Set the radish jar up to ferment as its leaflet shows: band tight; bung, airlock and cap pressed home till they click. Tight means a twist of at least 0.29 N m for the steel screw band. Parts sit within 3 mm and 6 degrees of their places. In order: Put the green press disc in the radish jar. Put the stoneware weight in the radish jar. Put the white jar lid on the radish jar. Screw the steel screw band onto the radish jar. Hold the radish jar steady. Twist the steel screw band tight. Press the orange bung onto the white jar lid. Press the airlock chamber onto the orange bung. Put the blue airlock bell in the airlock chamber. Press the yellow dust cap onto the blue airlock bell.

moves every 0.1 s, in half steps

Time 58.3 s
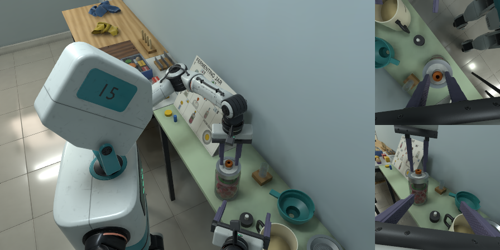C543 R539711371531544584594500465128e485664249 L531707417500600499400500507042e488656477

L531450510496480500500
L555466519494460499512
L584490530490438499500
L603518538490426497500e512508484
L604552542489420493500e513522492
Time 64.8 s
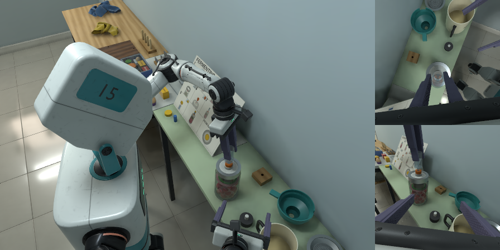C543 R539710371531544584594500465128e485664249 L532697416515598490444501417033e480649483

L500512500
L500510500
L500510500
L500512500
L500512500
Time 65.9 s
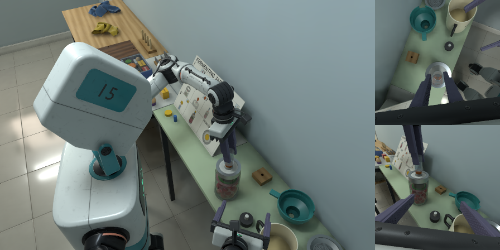C543 R539710371531544584594500465128e485664249 L532700416516598490444501417033e481651484

hold
L502502500500500500500
hold
hold
hold
L500500500500500500500
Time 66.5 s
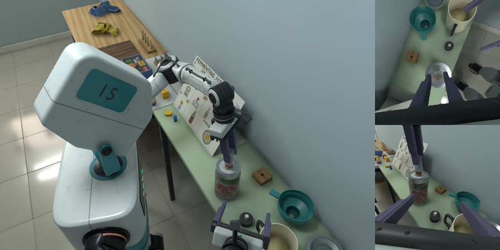C543 R539710371531544584594500465128e485664249 L532700416515598490444501417033e481651483

hold
hold
hold
L500500500500500500516
hold
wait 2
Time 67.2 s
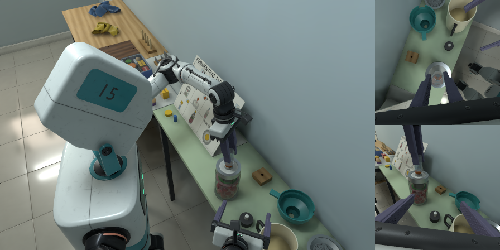C543 R539710371531544584594500465128e485664249 L532700416515598490444500417041e481651483

hold
hold
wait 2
L500476500
L500452500
L499442504
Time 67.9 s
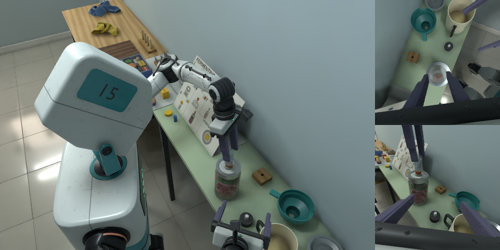C543 R539710371531544584594500465128e485664249 L532695416515598490444500417049e481649482

L494444513500502502488
L482458536
L470476564502500502500
L457498590502500504500e443512559
L451512605502500504500e432522567
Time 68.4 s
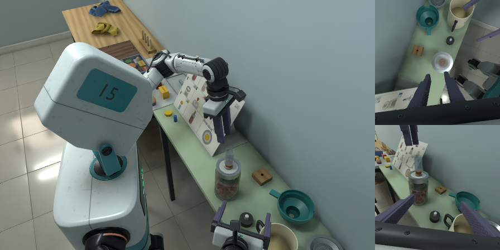C543 R539710371531544584594500465128e485664249 L525686429513599491443500418037e472648490

L447524611503500506500e427534565
L449530609505500505500e425538560
L449536609505500505500e422540552
L449540607503500506500
L449544607503500506500
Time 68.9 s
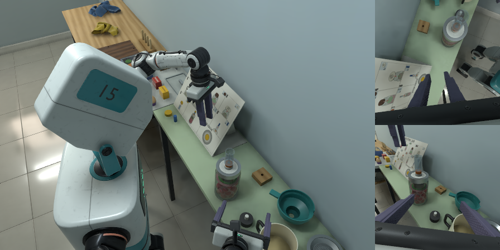C543 R539711371531544584594500465128e485664249 L511695459510599493443500418037e450659506

L451546605505500505500
L452550603505498505500
L452552601505498505500
L452556601504500503500
L452558599504500503500
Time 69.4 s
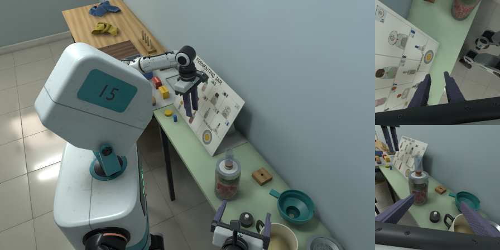C543 R539710371531544584594500465128e485664249 L498709487506600496444500417037e428671512

L452562597504500503500
L453564594505500505500
L453570592
L455574588504500503500
L456578582504500503500
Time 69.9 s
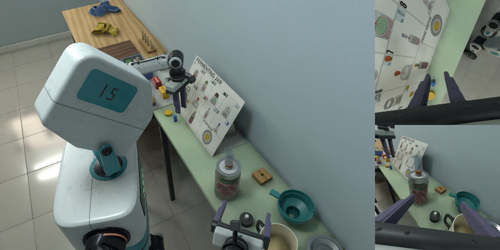C543 R539710371531544584594500465128e485664249 L484727513502600498443500418037e410677510

Re500500498 L460578571e465514492
L472570552502500502500
L484554530
L492530513
L498510502
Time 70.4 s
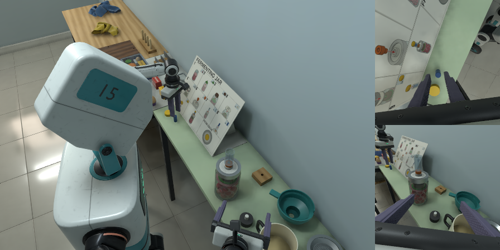C543 R539711371531544584594500465128e485664249 L477744525500600499443499418037e404678509

hold
hold
L500498500
hold
L500504500
L496514500500498500500
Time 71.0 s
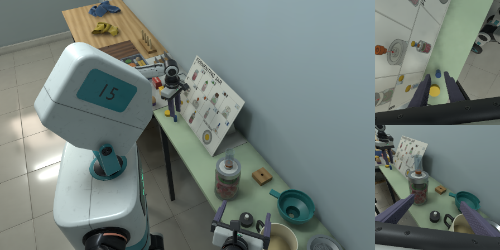C543 R539711371531544584594500465128e485664249 L477744525500600500443500418037e404678508

L494522499
L496524499
L500520500
hold
L500502500
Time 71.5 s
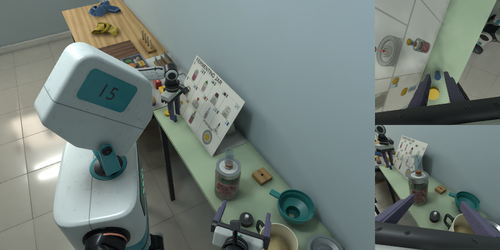C543 R539711371531544584594500465128e485664249 L477749525500600500444500417037e403678508

L500500500502500500463
hold
hold
hold
hold
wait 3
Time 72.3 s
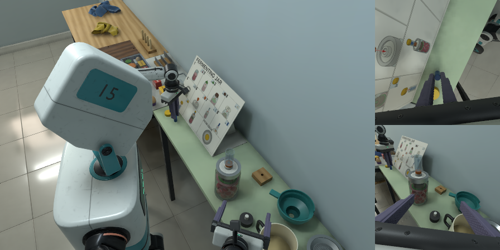C543 R539711371531544584594500465128e485664249 L477749525500600501444501417017e403678508

L501476496
L504448487498500500500
L516426464
L527416440
L535416427
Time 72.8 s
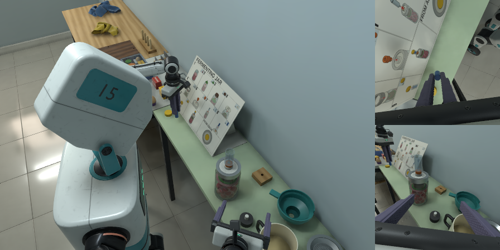C543 R539710371531544584594500465128e485664249 L480734518501600500444501417017e406678509

L538418419
L540422414
L544426412
L545430410
L545432408
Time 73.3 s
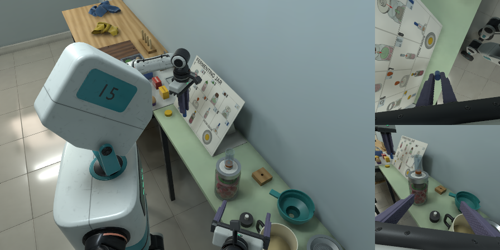C543 R539711371531544584594500465128e485664249 L491713495500600500444500417017e423673512

L545434406e584458494
L547436406
L549438405
L548444403e587444469
L550446401e573424459
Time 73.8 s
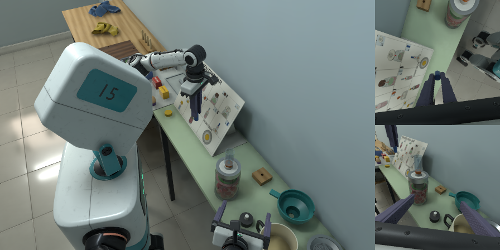C543 R540710371531544584594500465128e485664249 L504696469500600500444500417017e448659507

L550448401e562412448
L552452401e563422440
L552456399e569440435
L554462397e572452427
L553468395e569460421
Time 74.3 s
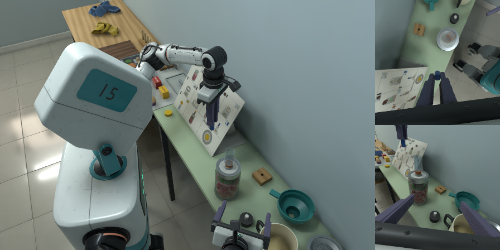C543 R539710371531544584594500465128e485664249 L519683441500600500444500417017e467640489

L553478395e566470417
L552490401e558478418
L541510424
L526522450
L513516478
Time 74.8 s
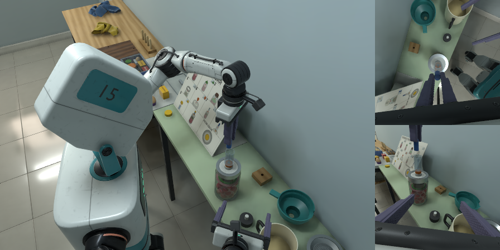C543 R540711371531544584594500465128e485664249 L530682418500600500444500417017e481635471

L505506493
hold
hold
L500508502
L500516500
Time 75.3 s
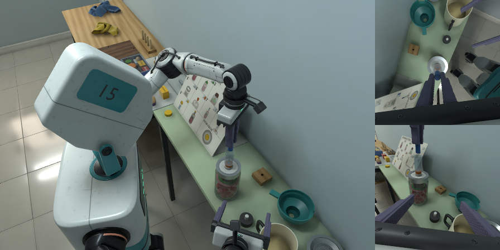C543 R539710371531544584594500465128e485664249 L531683417500600500444500417017e482636471

L500520500
L500522500
L498524500
L498524500
L500524500
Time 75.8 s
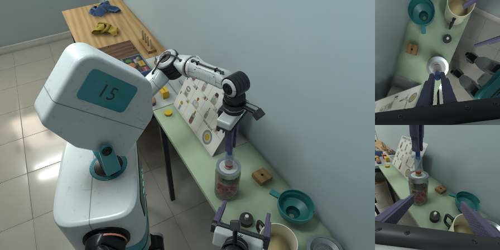C543 R539711371531544584594500465128e485664249 L531690417500600500444500417017e482639472

L502522500
L500514500
hold
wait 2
L500500500500500500515
hold
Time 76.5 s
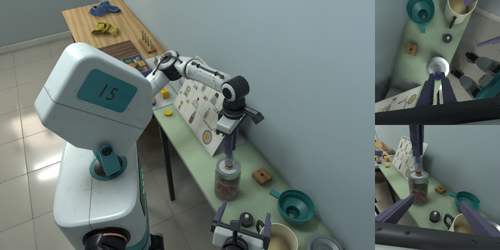C543 R539711371531544584594500465128e485664249 L531693417500600500444500417017e483640473

hold
hold
hold
hold
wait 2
L495480509
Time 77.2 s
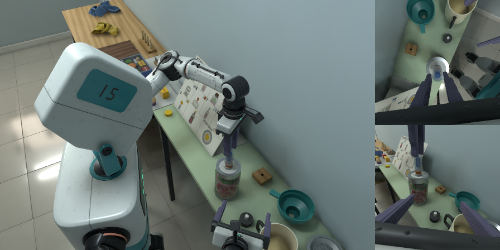C543 R539711371531544584594500465128e485664249 L531693417500600500444500417032e483640473

L487464522500500500528e481482510
L470462548e464484535
L455472576e449498559
L445492595e437516576
L442510604e429528581
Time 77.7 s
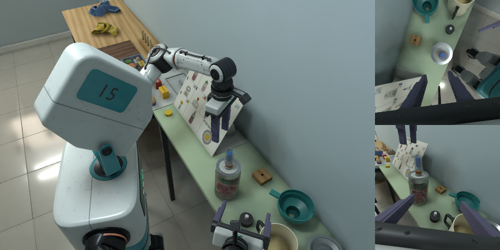C543 R539711371531544584594500465128e485665249 L521686433501600499444500417060e471639485

L445524608e427538578
L447534605e424546572
L447544605e421552564
L448548603
L450552601502498502500
